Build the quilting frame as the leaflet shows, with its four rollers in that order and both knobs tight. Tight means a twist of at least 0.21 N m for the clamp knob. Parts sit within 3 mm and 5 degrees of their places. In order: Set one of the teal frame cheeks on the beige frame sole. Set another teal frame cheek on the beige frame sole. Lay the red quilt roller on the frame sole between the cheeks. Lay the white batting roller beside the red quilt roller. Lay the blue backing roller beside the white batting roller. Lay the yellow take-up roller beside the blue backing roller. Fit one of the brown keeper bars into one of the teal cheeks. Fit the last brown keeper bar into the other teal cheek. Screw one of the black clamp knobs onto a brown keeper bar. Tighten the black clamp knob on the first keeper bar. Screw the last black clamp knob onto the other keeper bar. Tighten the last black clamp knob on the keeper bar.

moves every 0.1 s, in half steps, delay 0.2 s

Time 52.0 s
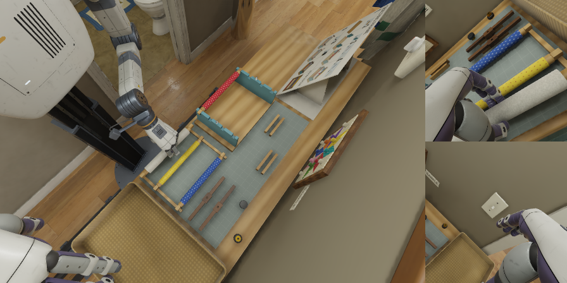C569 R457570243500600500590500456096t515488623i521606624m504606625r487607622l472604602e378553201 L457681315500600499422500563024t514473624i524435626m507434625r491460560l479460554e418646411

L581436569
L595466583t502486497r499499499l500499499
L601490587
L601504589
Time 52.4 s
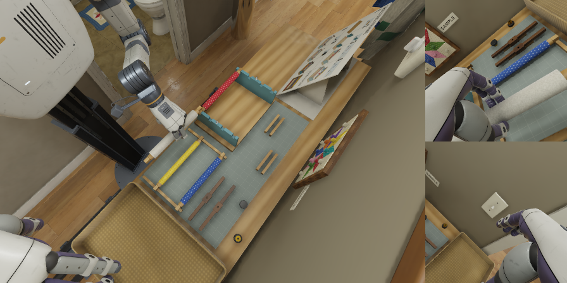C569 R457570243500600500590500456096t515488623i521606624m504606625r487607622l472604602e378554201 L470661326500600499423500563024t514473624i524435626m507434625r491459557l479459552e430643418

L601508587
L601508587
L603508587
L599512585
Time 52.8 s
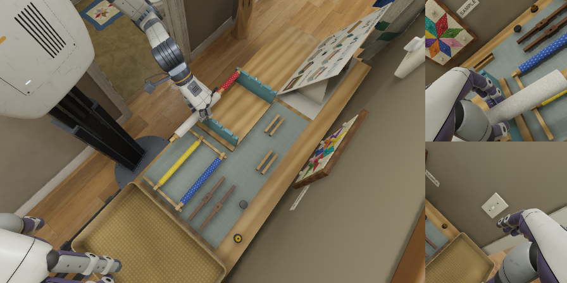C569 R457570244500600500590500456096t515488623i521606624m504606625r487607622l472604602e378554201 L488662342500600499423500563025t514474624i524435626m507434625r490458556l478459551e437635431

L593514581
L577520567
L553526545
L528524526
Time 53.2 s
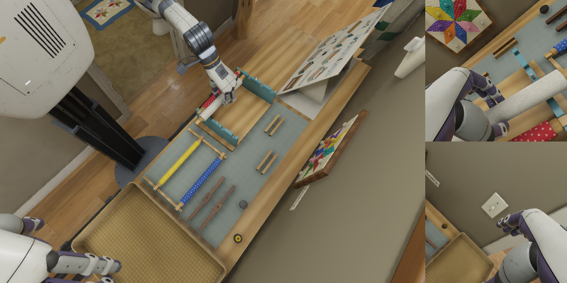C569 R457570243500600500590500456096t515488623i521606624m504606625r487607622l472604602e378554201 L511664361500600499423500563025t514474624i524435626m507434625r490458556l478459551e445622445

L512514512
hold
hold
Lt503485496m499506498r500499499
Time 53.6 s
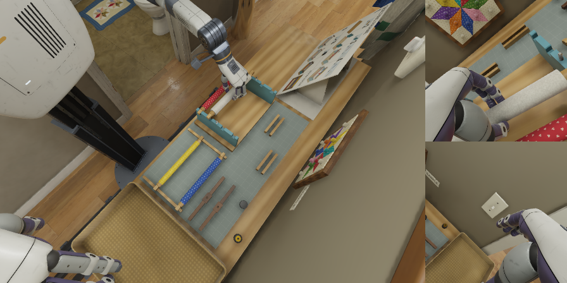C569 R457570243500600500590500456096t515488623i521606624m504606625r487607622l472604602e378554201 L516668366500600499423500563025t514474624i524435626m507434625r490458556l478459551e445621446

hold
L498502498498496500500
L498504498498494502500
L498506498498494502500
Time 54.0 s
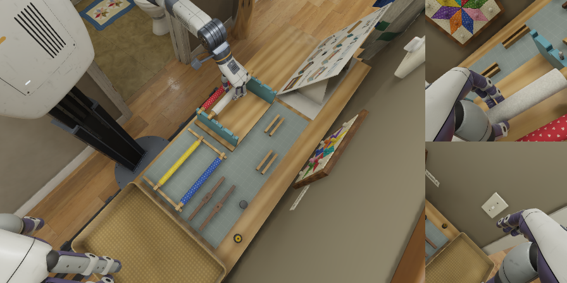C569 R457570243500600500590500456096t515488623i521606624m504606625r487607622l472604602e378554201 L516668366500600499422501563024t515474624i524435626m506434625r490457556l478459551e445621446

L500506500
L500508500
L500508500
L500508500
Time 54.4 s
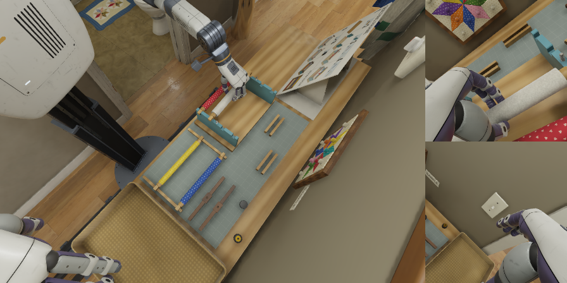C569 R457570243500600500590500456096t515488623i521606624m504606625r487607622l472604602e378554201 L516670366499600498420500560024t515474624i524435626m506434625r490457556l478459551e444623445

L500506500
L498504500
L498504502
L500500500
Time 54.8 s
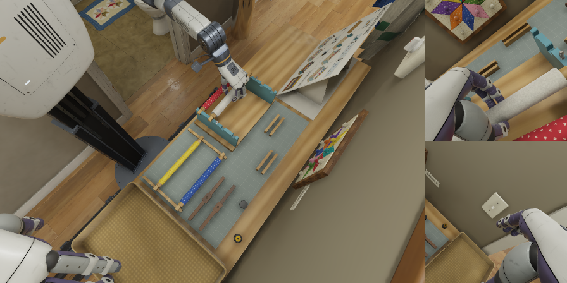C569 R457570243500600500590500456096t515488623i521606624m504606625r487607622l472604602e378553201 L516671366499600498420501560024t515474624i524435626m506434625r490457556l478459551e444623445

hold
hold
hold
hold
hold
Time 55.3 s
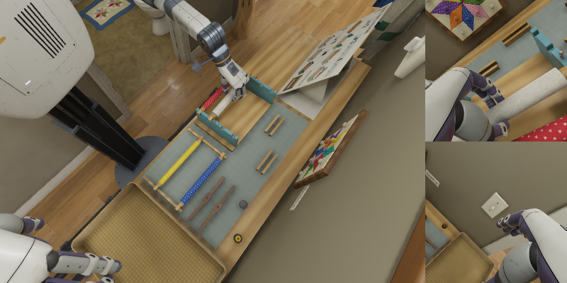C569 R457570243500600500590500456096t515488623i521606624m504606625r487607622l472604602e378554201 L516671366499600498420500560024t515473624i524435626m506434625r490457556l478459551e444623445

L502490500t501485496
L502480502
L502480502
L500492500
hold
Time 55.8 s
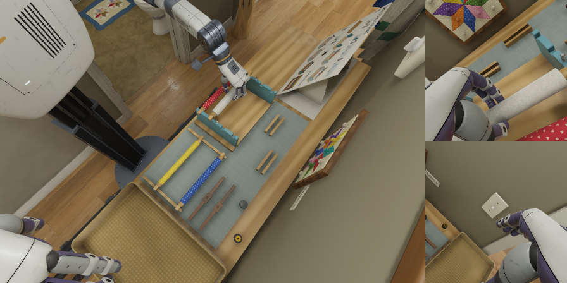C569 R457570243500600500590500456096t515488623i521606624m504606625r487607622l472604602e378554201 L516668366499600498420500560024t515473624i524435626m506434625r490457556l478459551e444622445

hold
L500502500500502500500
L500506500
L500510500500504500500
L500512500
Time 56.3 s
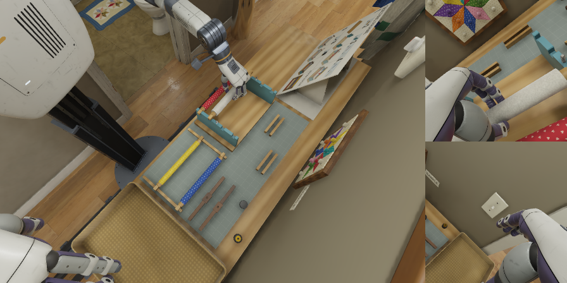C569 R457570243500600500590500456096t515488623i521606624m504606625r487607622l472604602e378554201 L516668366499600498421500561024t515473624i524435626m506434625r490457556l478459551e445622445

L500510500
L500508500
L500506500
L498506500
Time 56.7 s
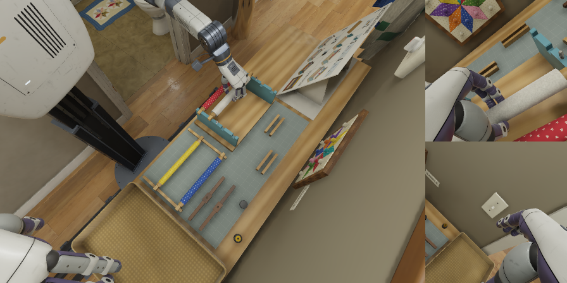C569 R457570243500600500590500456096t515488623i521606624m504606625r487607622l472604602e378554201 L516670366499600498422500562024t515473624i524435626m506434625r490457556l478459551e445622445

hold
hold
L502502498
L502504498
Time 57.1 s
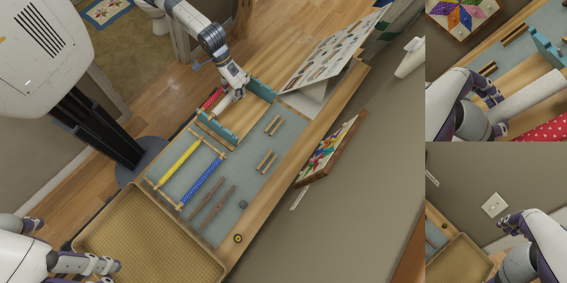C569 R457570243500600500590500456096t515488623i521606624m504606625r487607622l472604602e378554201 L516671366499600498422500562024t515473624i524435626m506434625r490457556l478459551e444622445

L500504500
L500504500
L500506500
L500510500
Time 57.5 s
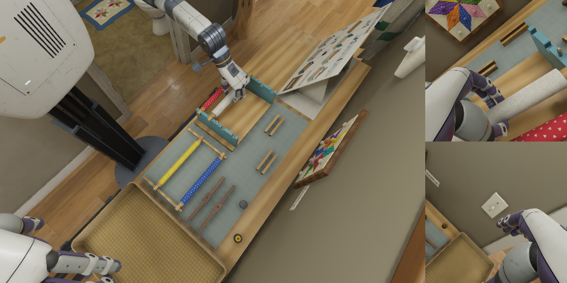C569 R457570243500600500590500456096t515488623i521606624m504606625r487607622l472604602e378554201 L516672366499600498422500562024t515473624i524435626m506434625r490457556l478459551e444622445

L500510500
L500508500
hold
hold
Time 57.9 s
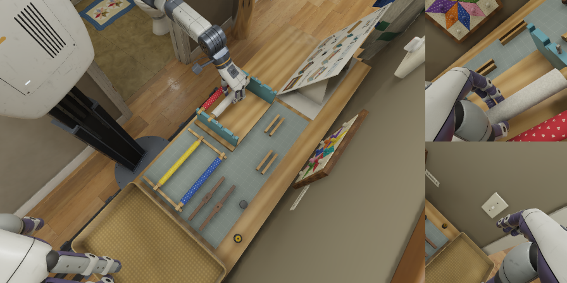C569 R457570243500600500590500456096t515488623i521606624m504606625r487607622l472604602e378554201 L516674366499600498422500562024t515473624i524435626m506434625r490457556l478459551e444623444

Lt500493498i500504499m500503499
Lt500501500i500501500m500501500
Lt500502500i500498500m500498500
Lt500503500i500496500m500496500
hold
Lm500499500
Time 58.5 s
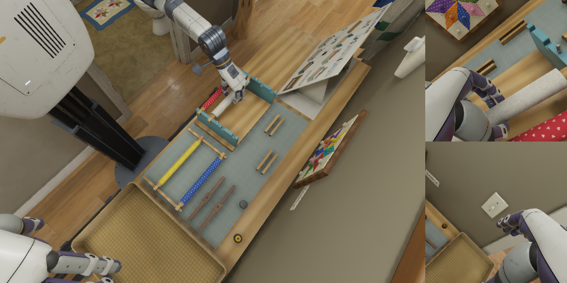C569 R457570243500600500590500456096t515488623i521606624m504606625r487607622l472604602e378554201 L516674366499600498422500562028t514476624i524433626m506433625r490457556l478459551e444623444

Lt501500500i500498500m500499500r500500503l500501502
Lr500501504l500502505
L500488500r500502507l500501504
L500466498r500501504
L496444484r500499503l501500502
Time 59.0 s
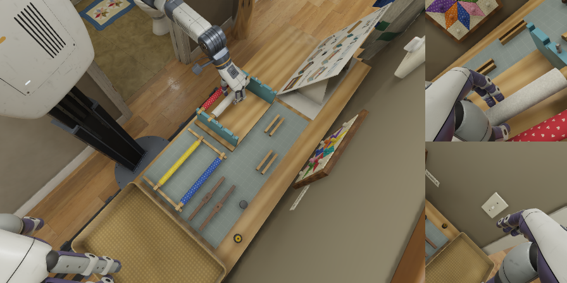C569 R457570243500600500590500456096t515488623i521606624m504606625r487607622l472604602e378554201 L516674366499600498422500562033t515477624i524430626m506430625r490458558l478460553e444623444

L485428458r500500502
L473438428r500500502l500500502
L465466401l500500502
L458498385r500500502
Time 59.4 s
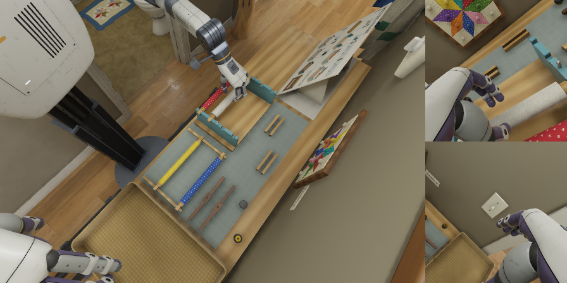C569 R457570244500600500590500456096t515488623i521606624m504606625r487607622l472604602e378553201 L514662360499600498422501562033t515477624i524429626m506430625r490459564l479460557e448624442

L456518379502502500500r500501501
L456526379r500501501
L456530381l501501501
L458530383
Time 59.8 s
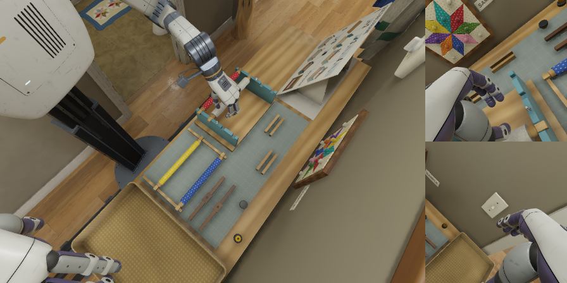C569 R457570243500600500590500456096t515488623i521606624m504606625r487607622l472604602e378553201 L506662338499600499422500563033t515477624i524429626m506430625r490459565l478460559e451636422

L456532381
L456532383500500498500
L456534383
L460538389e513506418
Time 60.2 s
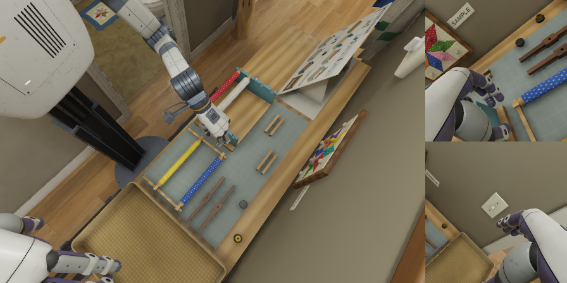C569 R457570243500600500590500456096t515488623i521606624m504606625r487607622l472604602e378553201 L497669314499600499422500563033t515477624i524429626m506430625r490460566l479461560e448644401

L465546401500502500500e537492437
L475550428e529490456
L483550456500500500500e504498472
L492538482
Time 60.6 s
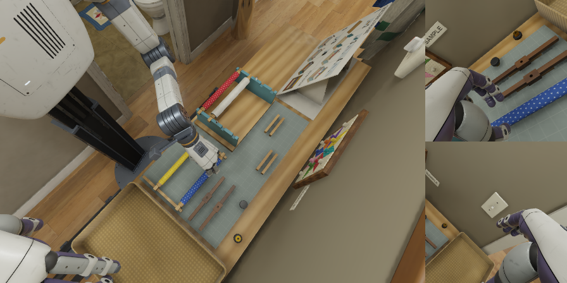C569 R457570243500600500590500456096t515488623i521606624m504606625r487607622l472604602e378554201 L490676294500600500422500563033t515477624i524429626m506430625r490460566l479461560e451645389

hold
L500504500
L500500500
hold
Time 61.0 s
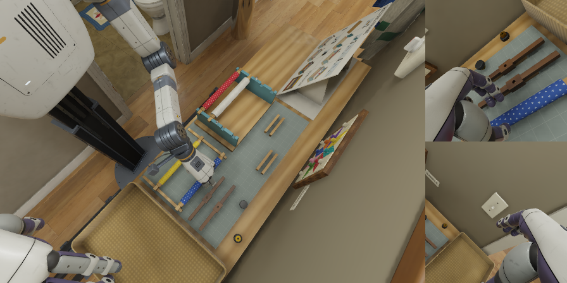C569 R457570243500600500590500456096t515488623i521606624m504606625r487607622l472604602e378554201 L488683288500600500422500563033t515477624i524429626m506430625r490460566l479461560e451644385

L500504500
L500520502
L500538502
L500546502
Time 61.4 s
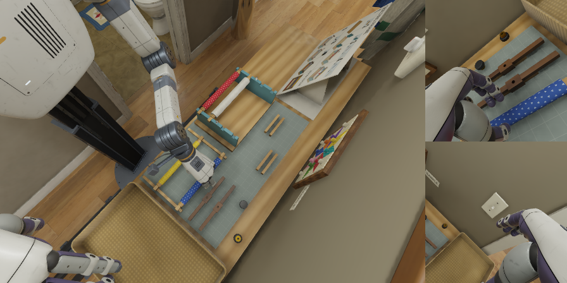C569 R457570243500600500590500456096t515488623i521606624m504606625r487607622l472604602e378554201 L488684288500600500422500563033t515477624i524429626m506430625r490460566l479461560e451644385

L500540500
L500526500
hold
hold
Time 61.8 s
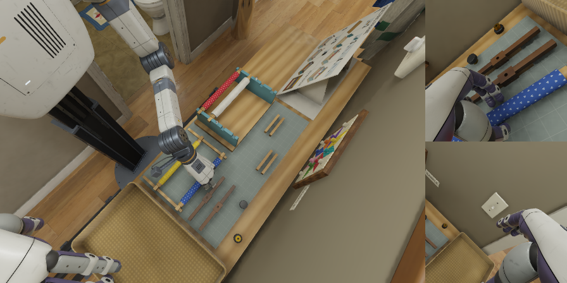C569 R457570243500600500590500456096t515488623i521606624m504606625r487607622l472604602e378554201 L488692288500600500422500563033t515477624i524429626m506430625r490460566l479461560e449645385

hold
Lt500495500i500507499m500504500
hold
Li500507499m500504500
Lt500496500i500505500m500504500
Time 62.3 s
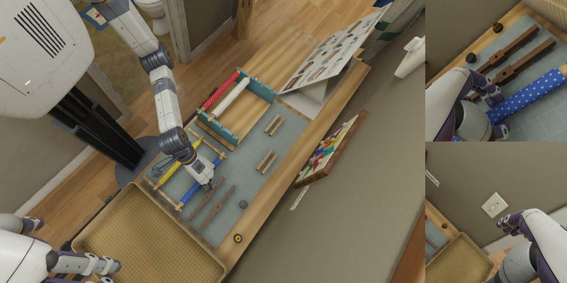C569 R457570243500600500590500456096t515488623i521606624m504606625r487607622l472604602e378554201 L488692288500600500422500563026t515474624i524434625m506433625r490460566l479461560e449645385

Lt500501500i500499500m500504500
Lm500504500
Lt500498500i499502500m501500500
Lt501491498i499505499m500501499r500500499l500500499
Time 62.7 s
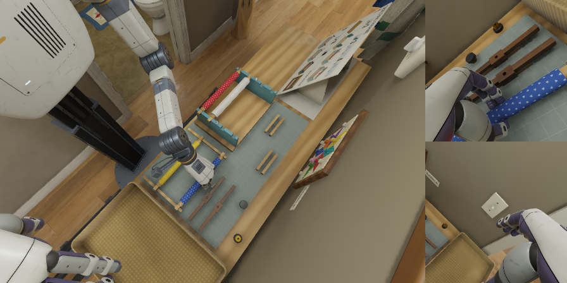C569 R457570243500600500590500456096t515488623i521606624m504606625r487607622l472604602e378554201 L488692288500600500422500563023t515473624i524436625m506436625r490460566l479461560e449645385

Lt501486496i499508498m500503498r500500497l500500497
Lt501485496i499508498m499506498l501500497
L500486500r500500497
L500464500m500506498r500500497l501499497
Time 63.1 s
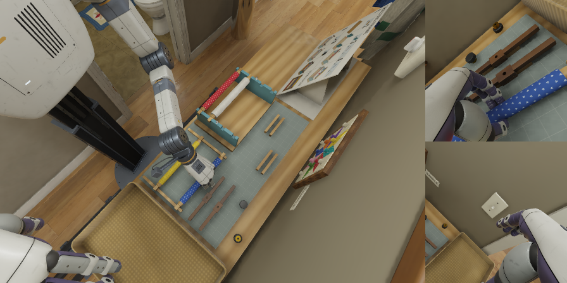C569 R457570243500600500590500456096t515488623i521606624m504606625r487607622l472604602e378554201 L488693288500600500422500563020t515471624i524437625m506436625r490460564l479461558e449645385

L504436506
L510410518r500500497l500500498
L523402538r500500497l500500498e534486528
L539406563
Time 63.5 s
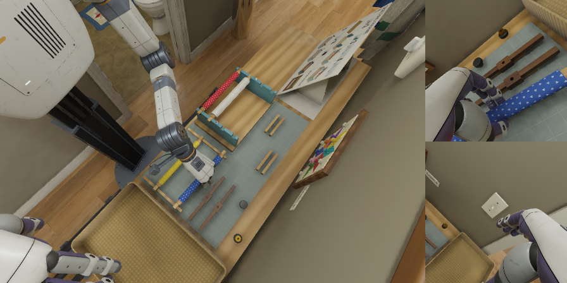C569 R457570243500600500590500456096t515488623i521606624m504606625r487607622l472604602e378554201 L488681290500600500422500563020t515471624i524437626m507436625r490460560l479460554e451644386

L551428585
L559452601r500499498l500499499
L564472611
L566484613
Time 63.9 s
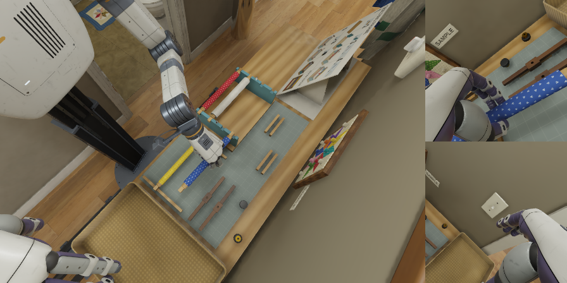C569 R457570243500600500590500456096t515488623i521606624m504606625r487607622l472604602e378553201 L496667302500600500422500563020t515471624i524437626m507436625r490460558l479460553e457642394

L566488613t502487497r499499499l500499499
L566490613
L568492615
L568494613r500498499
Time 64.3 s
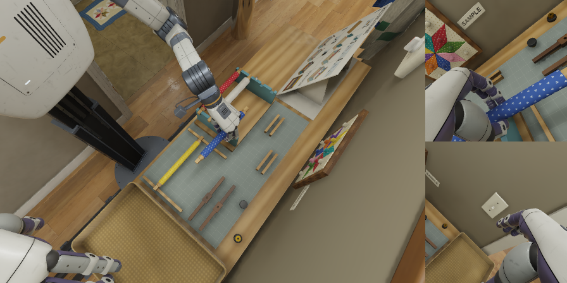C569 R457570243500600500590500456096t515488623i521606624m504606625r487607622l472604602e378553201 L509663325500600500422500563020t515471624i524437626m507436625r490459557l478459551e460635413

L564500609e505440586
L557510601
L547522579
L529534548
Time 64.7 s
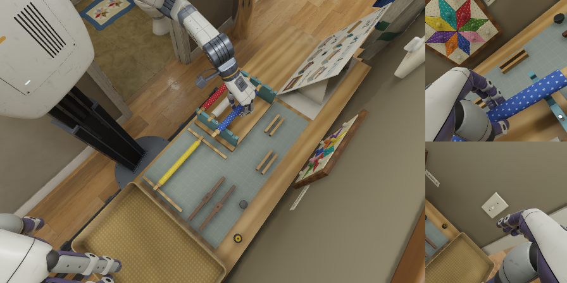C569 R457570243500600500590500456096t515488623i521606624m504606625r487607622l472604602e378554201 L522663348500600500423500563020t515471624i524437626m507436625r490457556l478459551e462625432

L512532522
L504518508
hold
hold
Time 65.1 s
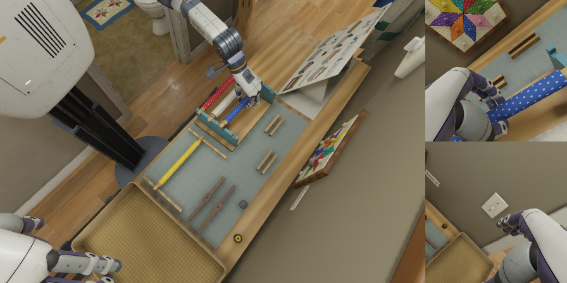C569 R457570243500600500590500456096t515488623i521606624m504606625r487607622l472604602e378554201 L528669357500600500422500563020t515471624i524437626m507436625r490457556l478459551e460619439

hold
L498502500500498500500
L498504498500496500500
L498508498498496502500
L500508498
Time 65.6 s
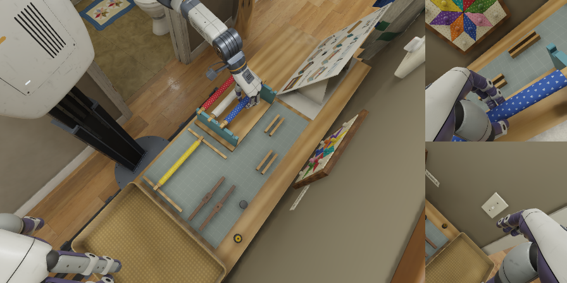C569 R457570243500600500590500456096t515488623i521606624m504606625r487607622l472604602e378554201 L528669357500600500422500562020t515471624i524437626m507436625r490457556l478459551e460620439

L500510500
hold
L500506500
L498504500
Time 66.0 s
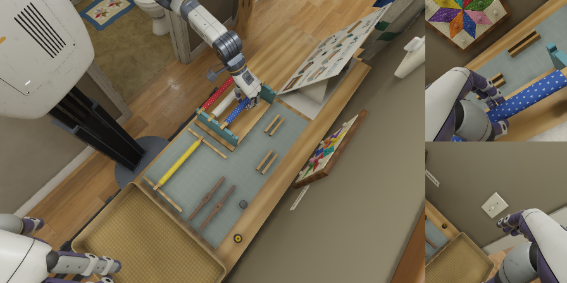C569 R457570243500600500590500456096t515488623i521606624m504606625r487607622l472604602e378554201 L528671357499600499421500561020t515471624i524437626m507436625r490457556l478459551e460621439

hold
L502502498
hold
L500504500
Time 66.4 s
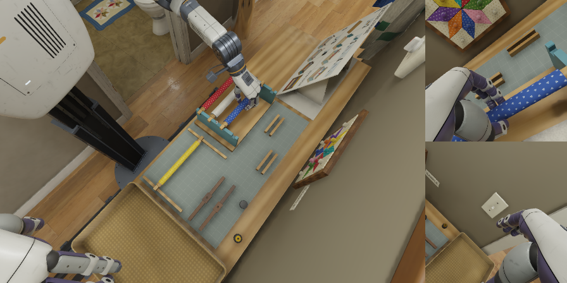C569 R457570243500600500590500456096t515488623i521606624m504606625r487607622l472604602e378554201 L528671356499600499421500561020t515471624i524437626m507436625r490457556l478459551e459621438

L498504502
L500508502
L500510500
L500510500
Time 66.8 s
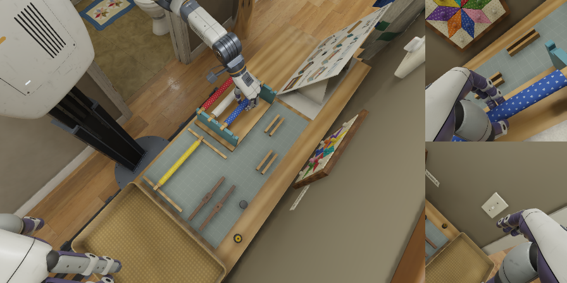C569 R457570243500600500590500456096t515488623i521606624m504606625r487607622l472604602e378554201 L528672357499600499421500561020t515471624i524437626m507436625r490457556l478459551e459621438

L500506500
hold
hold
Lt502490497i499506498m499504498
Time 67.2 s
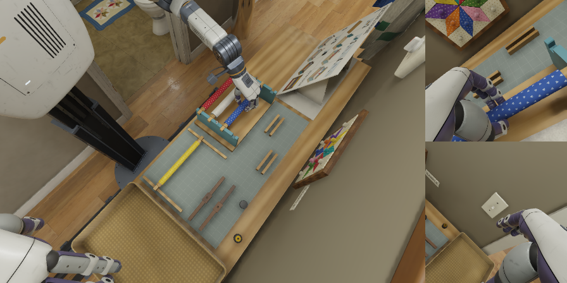C569 R457570243500600500590500456096t515488623i521606624m504606625r487607622l472604602e378554201 L528674356499600499421500561021t515472624i524437625m506436625r490457556l478459551e459622438

Lt501497499i500502499m500502499
Lt500501500i500499500m500499500
Lt500503500i500497500m500497500
Lt500504500i500496500m500496500
hold
Lt500501500i500496500r500501502l500501502
Li500498500m500499500r500502506l501502505
L500498500r500501504l500501504
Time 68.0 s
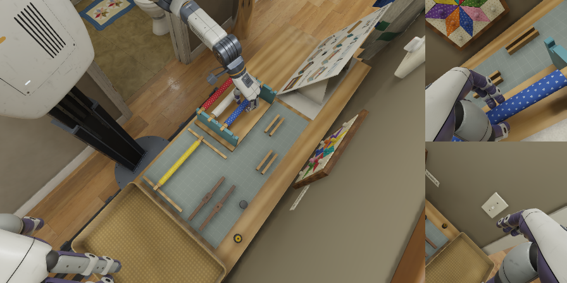C569 R457570243500600500590500456096t515488623i521606624m504606625r487607622l472604602e378554201 L528674357499600499421500561028t515476624i524433625m506432625r490457556l478459551e459622438

L496480496r500503504
L488462490r500502504l500500502
L464454471
L437462449
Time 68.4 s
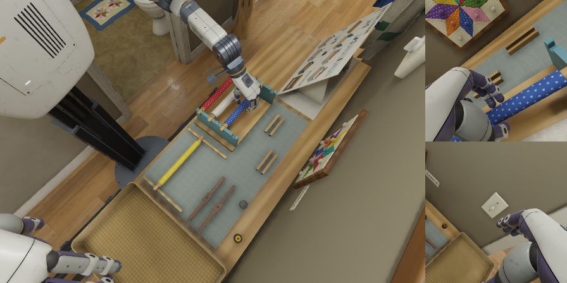C569 R457570243500600500590500456096t515488623i521606624m504606625r487607622l472604602e378554201 L527673356499600499421500561030t515476624i524431625m506432625r490459561l478460555e459621438

L417476429r500499502l500500502
L409488421502502500500
L403498417
L405502419l501500501
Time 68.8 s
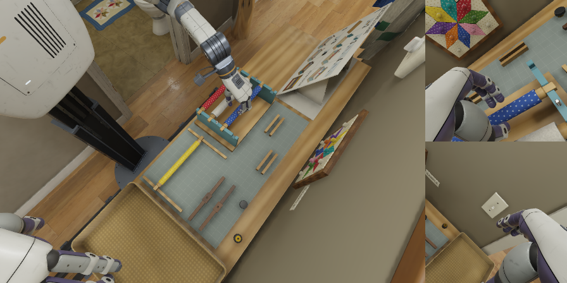C569 R457570244500600500590500456096t515488623i521606624m504606625r487607622l472604602e378554201 L517665348499600499421500561030t515476624i524431625m506432625r490461564l478460557e458624435

L405504421
L405502419
L405504419500502498500l500501501
L407508419
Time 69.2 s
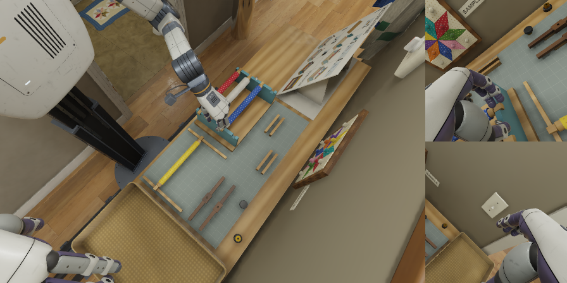C569 R457570243500600500590500456096t515488623i521606624m504606625r487607622l472604602e378554201 L497665331499600500421500562030t515476624i524431625m506432625r490460566l479460559e452635424

L407520421
L411536425
L427558441e457520455
L447570457500502500500
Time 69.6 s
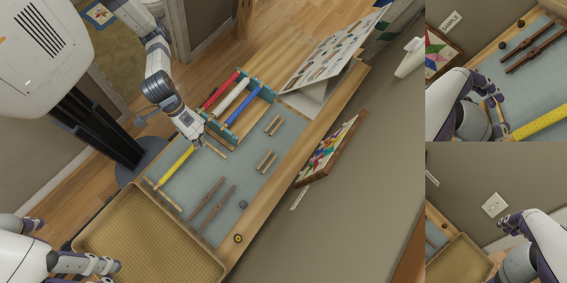C569 R457570243500600500590500456096t515488623i521606624m504606625r487607622l472604602e378553201 L478667315500600500422501562030t515475624i524431625m506432625r490460566l479461560e444644409

L472568476
L488554490
L498530500500500500500
L500512500
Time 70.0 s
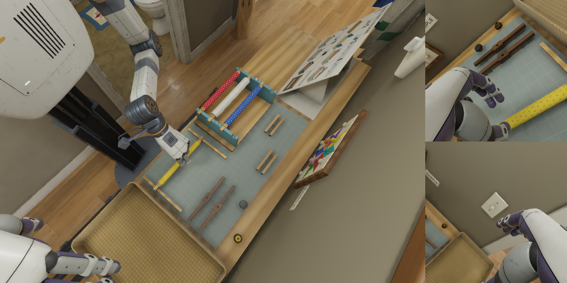C569 R457570243500600500590500456096t515488623i521606624m504606625r487607622l472604602e378554201 L467679305500600500422500563030t515475624i524431625m506432625r490460566l479461560e436647402

hold
L500500500
hold
L500510502
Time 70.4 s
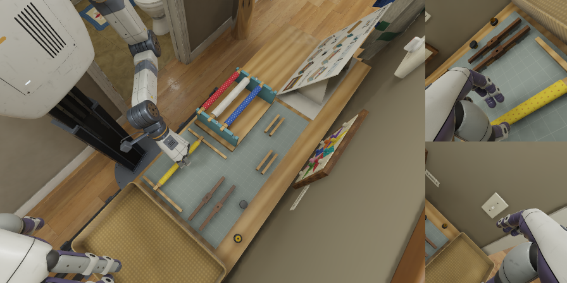C569 R457570243500600500590500456096t515488623i521606624m504606625r487607622l472604602e378554201 L466683305500600500422500563030t515475624i524431625m506432625r490460566l479461560e435647403

L500530502
L500542502
L500544502
L500532502
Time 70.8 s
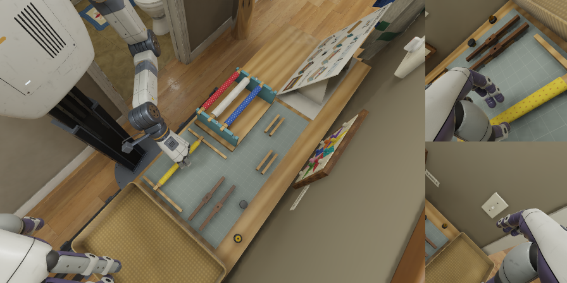C569 R457570243500600500590500456096t515488623i521606624m504606625r487607622l472604602e378554201 L466687305500600500422500563030t515475624i524431625m506432625r490460566l479461560e435647403

hold
L500504500
hold
hold
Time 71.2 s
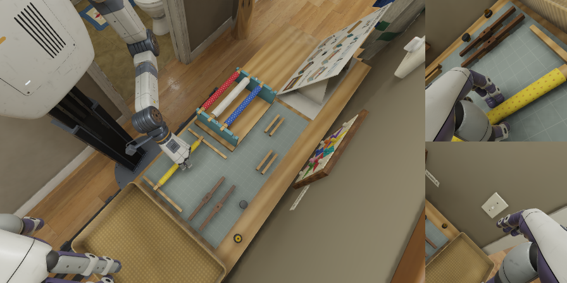C569 R457570243500600500590500456096t515488623i521606624m504606625r487607622l472604602e378554201 L466692306500600500422500563030t515475624i524431625m506432625r490460566l479461560e434647404

Lt500495500i500505500m500504500
hold
Lt500495500i500506500m500504500
Lt500496500i500506500m500504500
Lt500496500i500506500m500504500
Lt500501500i499500499m500505500
